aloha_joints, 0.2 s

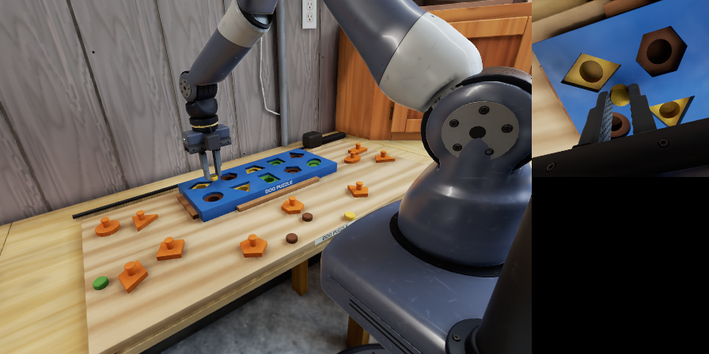R joints -18 53 71 0 56 18, 567 170 83, -1 0 -100, 1 -100 0, 21. Torso joints 474. Base. Camera -75 392 372, 78 -47 -42, -54 -84 -6
[-0.321, 0.929, 1.239, 0.002, 0.978, 0.306, 0.19, 0.474, 0.000, 0.000, 0.000]

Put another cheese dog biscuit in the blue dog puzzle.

[-0.351, 0.999, 1.116, 0.005, 1.027, 0.333, 0.18, 0.474, 0.000, 0.000, 0.000]
